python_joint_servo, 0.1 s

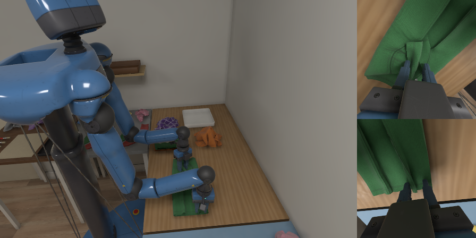R joints 14 4 104 0 -113 -91, 423 -303 25, -9 2 -100, 97 -22 -9, 30. L joints -32 10 97 8 -108 -37, 414 -29 32, -8 -11 -99, -95 -30 11, 32. Torso joints 640. Camera 204 -869 895, 20 83 -53, 96 -26 -5
right.servo_j([0.249, 0.065, 1.821, 0.000, -1.975, -1.592])
right.gripper.move(0.030)
left.servo_j([-0.559, 0.179, 1.697, 0.140, -1.883, -0.654])
left.gripper.move(0.032)
torso.move(0.640)

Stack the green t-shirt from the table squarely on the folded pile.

right.servo_j([0.250, 0.037, 1.852, 0.001, -1.978, -1.594])
right.gripper.move(0.033)
left.servo_j([-0.582, 0.158, 1.721, 0.139, -1.882, -0.631])
left.gripper.move(0.033)
